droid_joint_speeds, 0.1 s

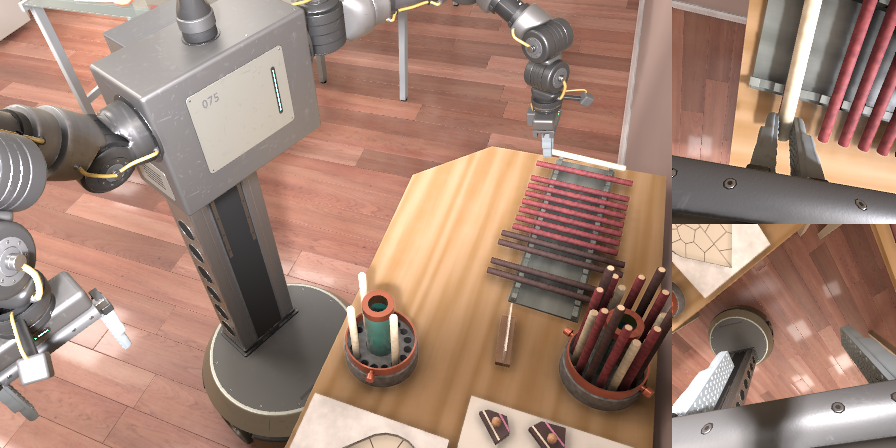R joints -13 140 18 102 -75 46 122, 419 -479 1249, 0 0 -100, 0 -100 0, 110. L joints 92 78 -115 89 -57 -4 -59, 447 622 869, 18 4 -98, 34 -94 2, 13. Torso joints 764. Base. Camera 901 -459 1813, -53 44 -73, 71 70 -10

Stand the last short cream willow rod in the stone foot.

[0.02, 0.02, 0.00, -0.01, -0.02, 0.02, -0.01, 0.00, 0.33, -0.31, 0.01, 0.23, -0.62, 0.39, 0.77, 1.00, -0.009, 0.000, 0.000, 0.00]
